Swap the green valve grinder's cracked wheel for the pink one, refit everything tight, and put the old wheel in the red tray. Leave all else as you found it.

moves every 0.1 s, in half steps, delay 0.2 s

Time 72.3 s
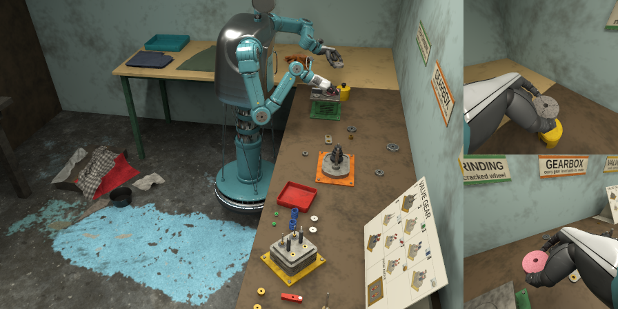C535 R611721692561569538552500415034t515513624i514579625m506545562e522741674 L637720772550570450430500429034t515487624i515420625m507455563e597689849

R509508594e535498551 L546500599500484500500e452472557
R508506582e525500553 L543502594500484500500e455474548
R505504564e517498546 L540502582500486500500
R504504548e512498535 L534500567502488499500
R502504530e508500522 L522498546503492501500
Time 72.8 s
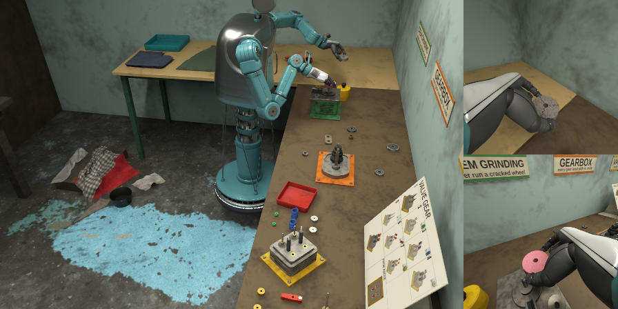C535 R614723717561569538552500415034t515513624i514579625m506545562e532739684 L650720798557571458441500419034t515487624i515420625m507455563e585682865

Re504498509 L509498520
hold
hold
R500500500 L500500500
hold
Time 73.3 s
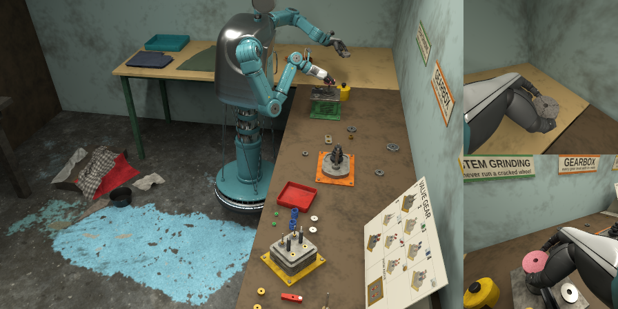C535 R614723724561569538553500415034t515513624i514579625m506545562e534739689 L655720808559571462446501416034t515487624i515420625m507455563e581679869

R500504500
R500510500
R502512499
R500510500
R500510500
R500510500
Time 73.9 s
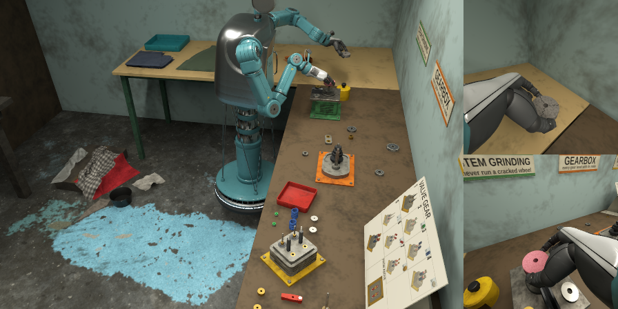C535 R615725724561569538553500415034t515513624i514579625m506545562e533740688 L655720808559571462446501416034t515487624i515420625m507455563e581679869

hold
hold
hold
R499508498
R499518498
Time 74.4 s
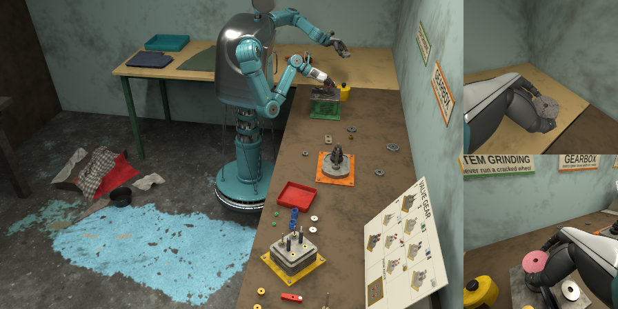C535 R615727724561569538553500415034t515513624i514579625m506545562e531740688 L655720808559571462446501416034t515487624i515420625m507455563e581679869

R500526500
R498526501
R498524501t502519497
R500520500
R500514500
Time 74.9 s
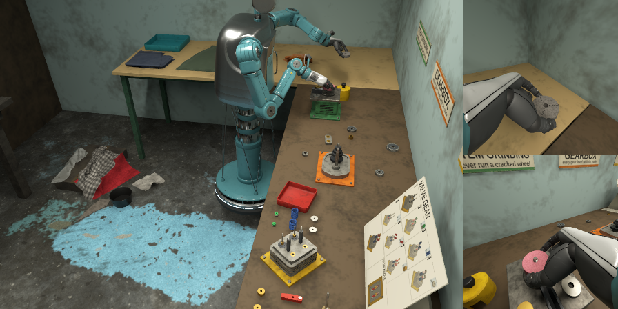C535 R615732724561569538553500415034t515513624i514579625m506545562e528741686 L655720808559571462446501416034t515487624i515420625m507455563e581679869

R500508500e500500493
R500504500e501498494
R500502500e501498497
hold
hold
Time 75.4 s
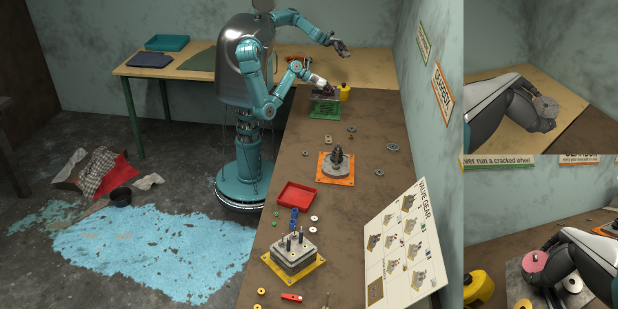C535 R615735724561569538553500415034t516513624i514579625m506545562e527741685 L655720808559571462446501416034t515487624i515420625m507455563e581679869

Re515494483
Re540482453
R500500500e558470433
Re564460431
Re565452436
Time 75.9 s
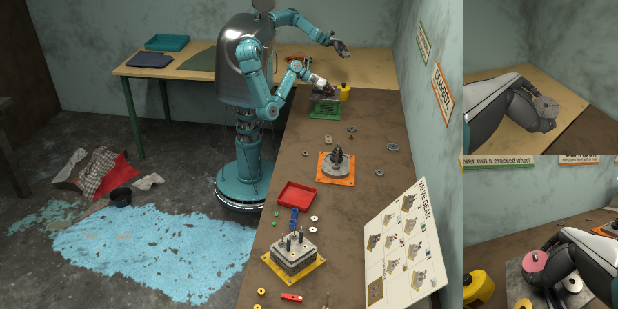C535 R615735724561569538553500415034t516513624i515579625m506545562e530740681 L655720808559571462446501416034t515487624i515420625m507455563e581679869

Re565446443
Re562442450
Re561438458
Re558434465
Re557432470
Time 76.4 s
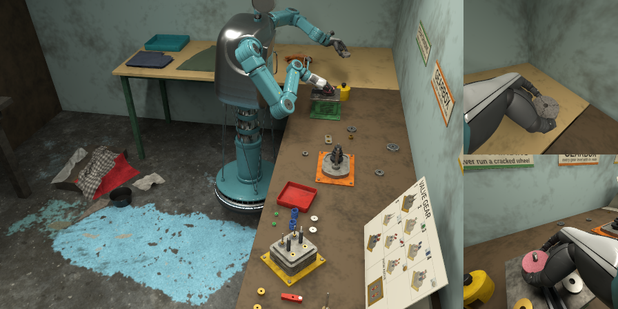C535 R615735724562569538552500415034t516513624i515579625m506545562e547727665 L655720808559571462446501416034t515487624i515420625m507455563e581679869

Re556428479
Re553426485
Re551422489
Re549420498
Rt501517498i502482497e546420503
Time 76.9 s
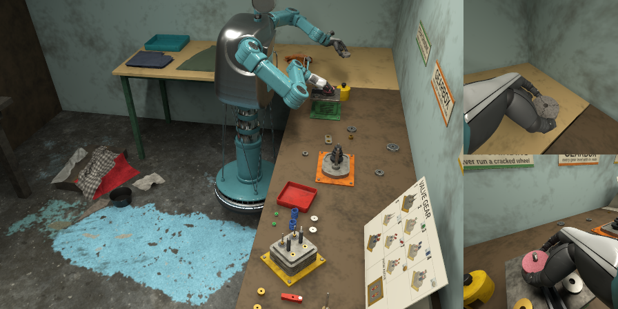C535 R615735724562569538553500415034t516513624i515579625m506545562e564705657 L655720808559571462446501416034t515487624i515420625m507455563e581679869

Rt500508499i501492499e529440504
R500500500501496502500t500499500i500501500
R500500500501498502500t500499500
R500498500500502500500t500498500i500501500
R501490502t500498500i500502500
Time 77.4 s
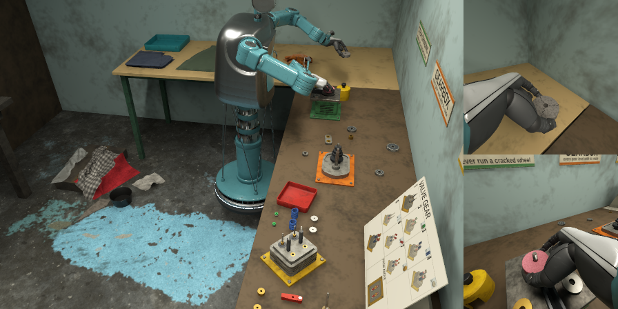C535 R615735724561569539554500416036t516511624i515580625m506545562e570693657 L655720808559571462446501416034t515487624i515420625m507455563e581679869

R500476500t500497500i500504500
R497462499495496506500t500492500i500509500m500499505e511472498
R496454498486492515500t500491500i500510500m500499506e515456497
R489464495477484523500t500494500m500500506e514450495
R480480492469478533500m500500506
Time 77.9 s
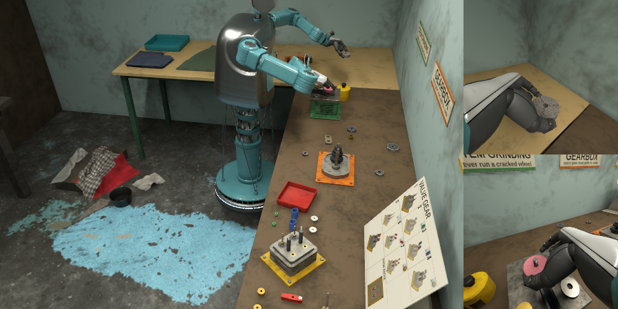C535 R614729724559572537554500416046t515505624i515588626m506545565e571691657 L655720808559571462446501416034t515487624i515420625m507455563e581679869

R469492487466476538500m500499505
R464498486464474539500m500499504
R462502487464474539500e512440506
R462502487461474539500e517414517
R467502487466476535500m500500501e514406524
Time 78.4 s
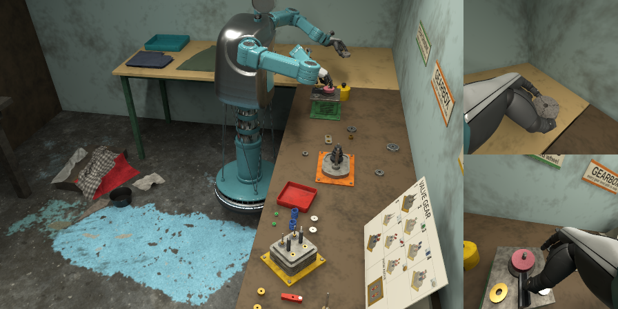C535 R606727721527594522571496429052t515501624i515592625m506544573e573680656 L655720808559571462446501416034t515487624i515420625m507455563e581679869

R470504489471480532500e510426525
R480502492480488521500e506460515
R491500497
hold
hold
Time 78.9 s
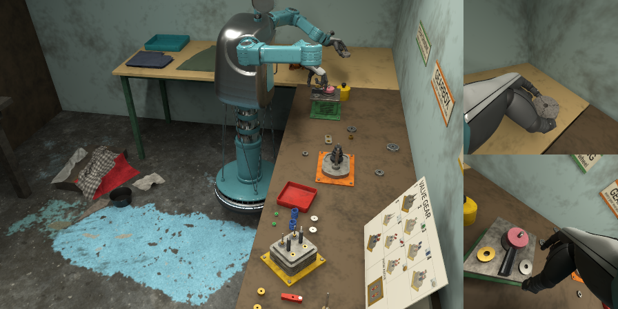C535 R598727717500600500582500443052t515501624i515592625m506544574e577661661 L655720808559571462446501416034t515487624i515420625m507455563e581679869

hold
Rt500499500i501501500
Rt500496500i501505500
Rt500491500i501510500
Rt500489499i500511498
Rt500491498
Ri500504499
hold
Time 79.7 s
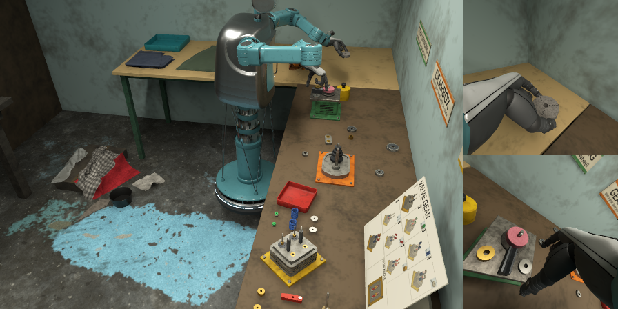C535 R598727717500600500582500443065t515492624i516602625m506544574e577661661 L655720808559571462446501416034t515487624i515420625m507455563e581679869

hold
hold
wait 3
R500504500499500498500t500512502i500495502e502494506
R500510500498500497500t500516502i500489502e504488512
R500512500t500516497i500489501e504488512
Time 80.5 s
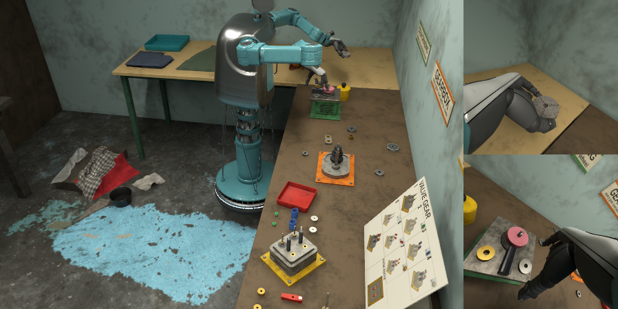C535 R598727717500600500582500443072t515487623i515606624m506544574e577661661 L655720808559571462446501416034t515487624i515420625m507455563e581679869

R500512500t500512492i500489498e502490506
R500510500t500512484i499489491
R500510500t500510486i500487484
R500512500t500505491i501489485
R502512499t500501498i500499499
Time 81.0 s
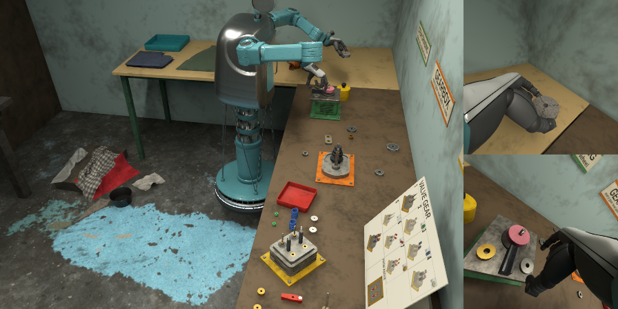C535 R598730717502600499582498443040t516510616i515588623m506544574e577659663 L655720808559571462446501416034t515487624i515420625m507455563e581679869

R500512500t501505498i500499503m500500499
R500512500t500500501i500501499m500500501
R500512500t500503500i501494495m500500499
R500512500t500499499i500501497m500500501
R500514500t500499500
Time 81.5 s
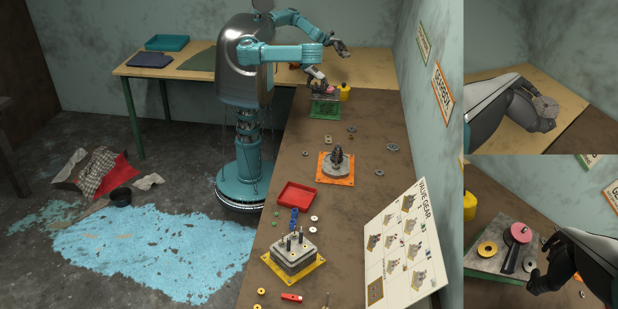C535 R598733717502600499582498443028t516518607i516579613m506544574e578661664 L655720808559571462446501416034t515487624i515420625m507455563e581679869

R500518500t500504498i500497498m500500499
R500520500t500500499i500499498m500500499
R500520500t500502499i500499500e501520502
R500518500t500498500i500501499m500500501e501518502
R500518500e501518502
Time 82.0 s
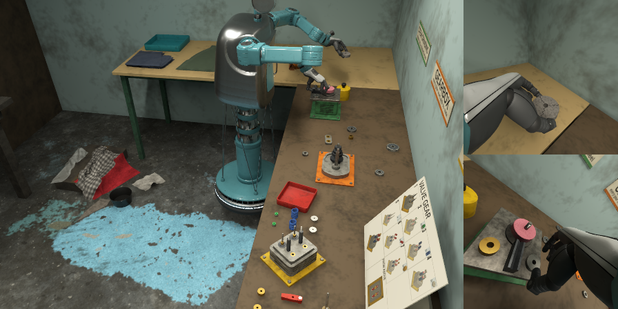C535 R598737717501600499582498443025t516519606i516576608m506544574e578664664 L655720808559571462446501416034t515487624i515420625m507455563e581679869

R500520500i500500499
R500518500
R500514500
R499512498
hold
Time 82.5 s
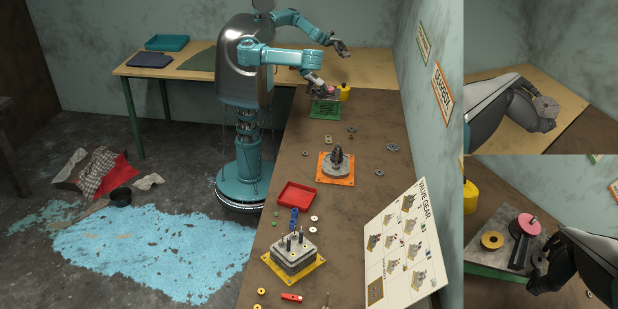C535 R598742717502600499582498443027t516518606i516577607m506544574e578669664 L655720808559571462446501416034t515487624i515420625m507455563e581679869

hold
hold
R500504500t501504500i501495500
hold
Rt501504500i501495500
Rt500503500i500495500 L500500500
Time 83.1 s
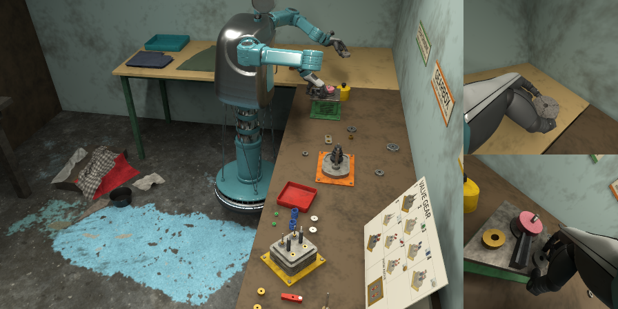C535 R598743717501600499582498443025t516519606i517574607m506544574e578669664 L655720808559571462446501416034t515487624i515420625m507455563e581679869

Ri500495500 Lt500481498
Rt500502500i500498500
Rt500499500m500500499
Rt500502500i500498499m500500497
Rt500504499i501496498
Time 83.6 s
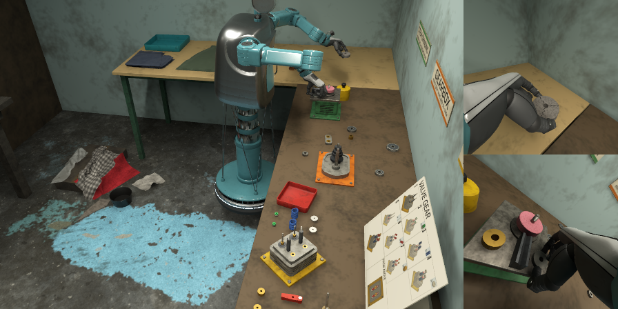C535 R598743717502600499582498443020t516521606i517569607m506544574e578669664 L655720808559571462446501416035t514488625i515421625m507455563e581679869

Rm500500497
R499498498t501505499i501494498m500500497
R501490497i501494499m500500497
R502478499499498498500t500503499m500500497
R500466500499494498500t499501500i500496500m500500497
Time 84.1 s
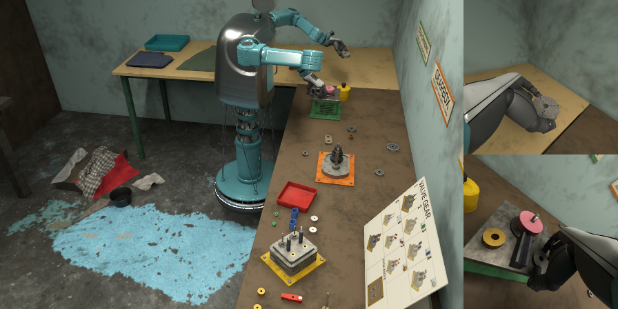C535 R598743717501600499582498443018t517523606i517569607m506544570e578669664 L655720808559571462446501416035t514488625i515421625m507455563e581679869

R500458500500488500500i500497499m500500497
R503450501500486500500i500496499m500501498
R513452505500482500500t500502499i501495498e491458487
R532458514500476500500m500501498
R548472520500474500500t500503498i501494498 Lt502480497
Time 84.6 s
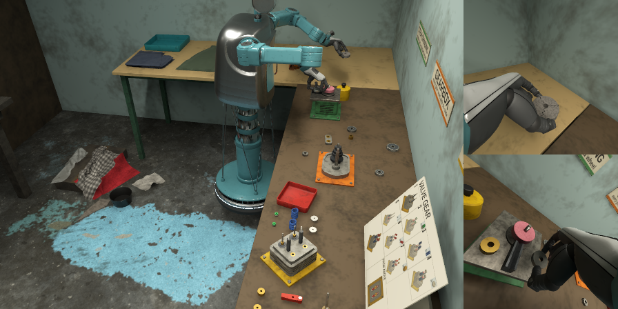C535 R599733717502600499587498450019t517523607i517569608m506544566e577664662 L655720808559571462446501416035t514488625i515421625m507455563e581679869

R554488521500478500500t500504498m500500498
R551498521500482500500i501494498
R542502519500484500500
R535502515500486500500
R528502512502490499500
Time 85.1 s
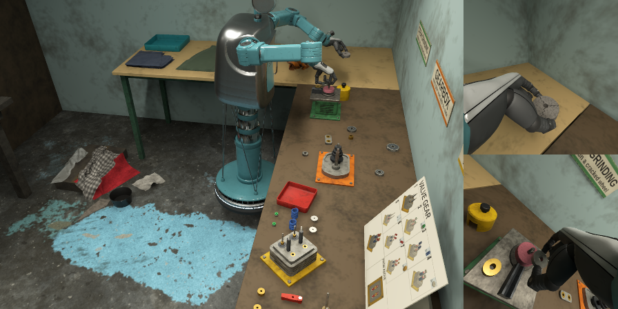C535 R611728722502600499595498468019t517523606i517569608m506545563e576658661 L655720808559571462446501416035t514488625i515421625m507455563e581679869

R518500509502494499500
hold
R500500500500498500500
R499500498
hold
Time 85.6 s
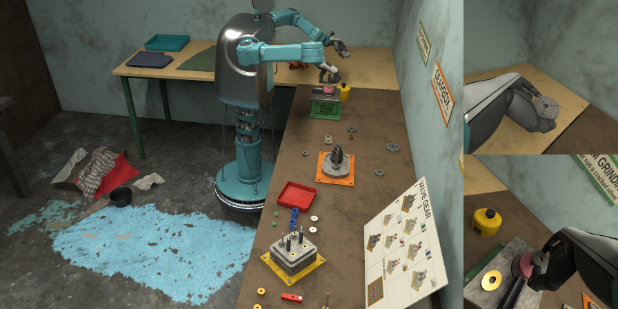C535 R616729725502600499597498474019t517523606i517569608m506545563e577659662 L655720808559571462446501416035t515488625i515421625m507455563e581679869

R500500500
R500504500
R500508500
R500512500499500498500e502502503
R500512500e503502508
R500512500e501502502
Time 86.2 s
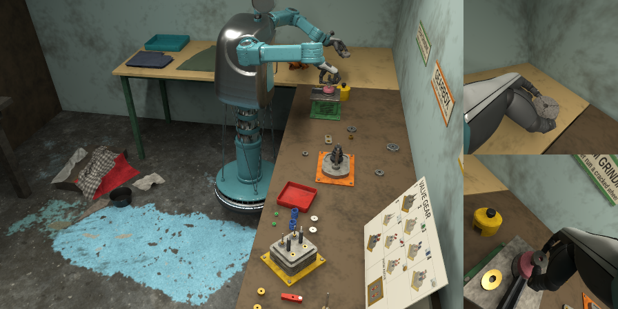C535 R616730724502600499597498475019t517523606i517569608m506545563e577660662 L655720808559571462446501416035t515488625i515421625m507455563e581679869

R500514500
R500516500
R500514500
R500512500
R500508500
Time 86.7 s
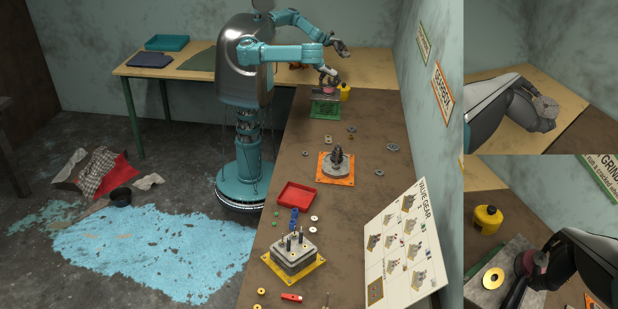C535 R616733724503600499597497475019t517523606i517569608m506545563e577661663 L655720808559571462446501416035t515488625i515421625m507455563e581679869

R500504500
hold
Lt503481497
hold
hold
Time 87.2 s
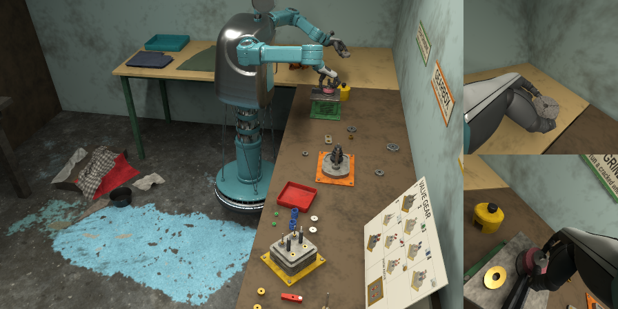C535 R616735724503600499597497475018t517523606i517569608m506545563e578662663 L655720808559571462446501416035t515488625i515421625m507455563e581679869

R500500500500498500500t500502499i500497499
Rt500499500i500499500
Ri500501500
R500498500500502500500t500498500i500501500
R500490500t500498500i500502500
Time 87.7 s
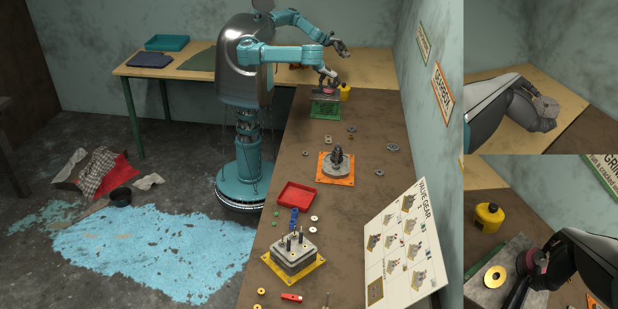C535 R616735724502600499597497476019t517523606i517570608m506545563e577662663 L655720808559571462446501416035t516488624i515421625m507455563e581679869

R500478500t500497500i500503500
R496470505500498500500t499497500 Lt500481497
R491470511500492500500t500499500i500503500m500499505
R481480522500480500500m500500506
R474494533501470502500m500500506e499490503
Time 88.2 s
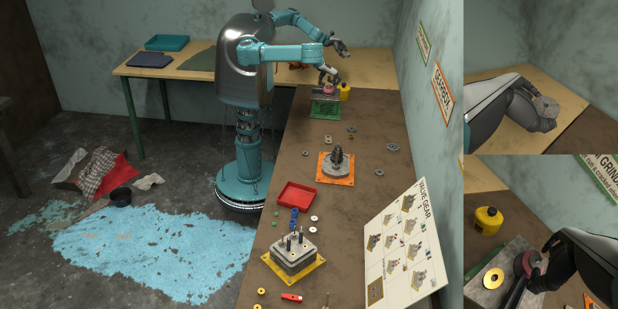C535 R615731725502600499597497476025t516519606i517574608m506545563e577660663 L655720808559571462446501416035t516488624i515421625m507455563e581679869

R468502542499466503500m500500506e503494508
R469504543499466503500m500499505e504498509
R471506539501464502500e502500506
R474512533501466502500
R479526526501476502500m500500501
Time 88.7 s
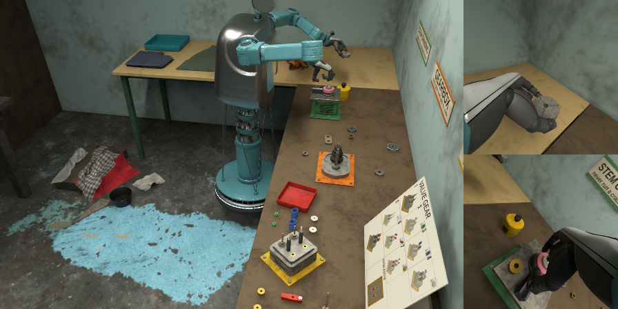C535 R608729734501600499600499503025t517519606i517575608m506543573e577658664 L655720808559571462446501416035t516488624i515421625m507455563e581679869

R485540520501488502500
R492546510
R498544504
R500534500
R500526500e502512506
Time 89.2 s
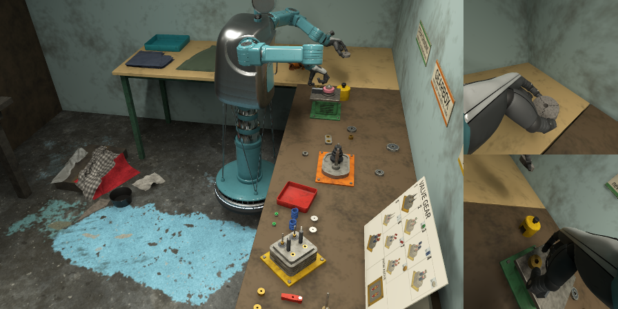C535 R604738740500600500598500518025t517519606i517575608m506543574e579663666 L655720808559571462446501416035t516488624i515421625m507455563e581679869

hold
R500504500
R499502498
hold
hold
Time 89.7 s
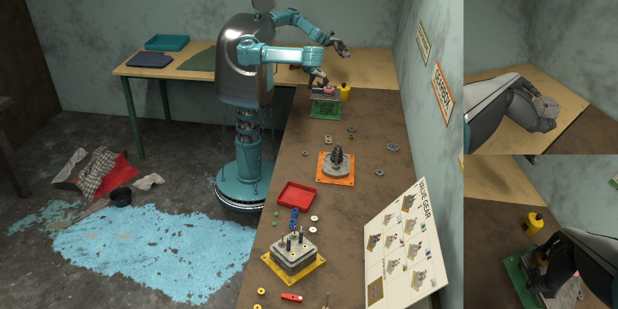C535 R604742740500600500598500518025t517519606i517575608m506543574e579666667 L655720808559571462446501416035t516488624i515421625m507455563e581679869

hold
Rt500502500i500497500
Rt500504500i500495500
Ri500495500
Ri500495500
Ri501495500
Rt500503500i501495500
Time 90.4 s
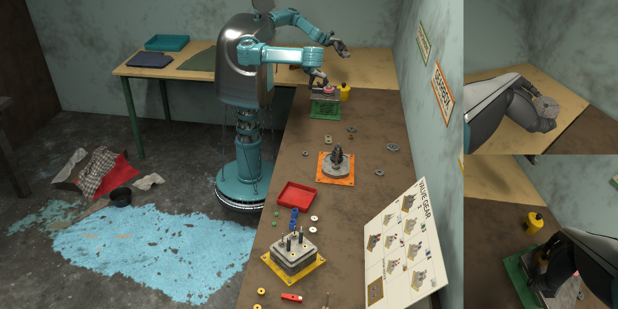C535 R604742740500600500598500518019t517523606i517570608m506543574e579666667 L655720808559571462446501416035t516488624i515421625m507455563e581679869

Ri501495500
Ri500499500 Lt499481497
Rt500501499i500497498m500500499
Rt501505498i501494497m500500497
R500498500t501507497i502491496
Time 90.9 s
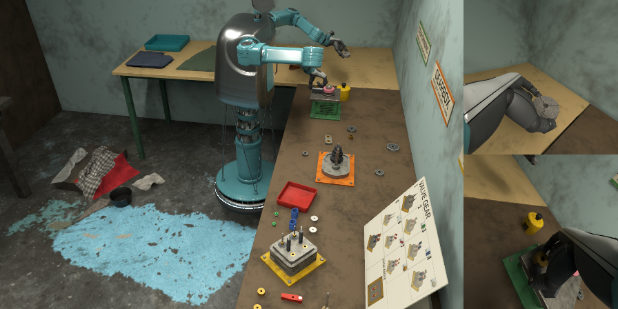C535 R604742740500600500598500518015t517525607i517566608m506543574e579666667 L655720808559571462446501416035t514488624i515421625m507455563e581679869

R500490500m500500497
R500482500500494500500t500508497i501490496m500500497 Lt502481498
R500474500500464500500t500508498m500500497
R500468500500430500500m500500497e478452457
R500464500498412501500m500500497
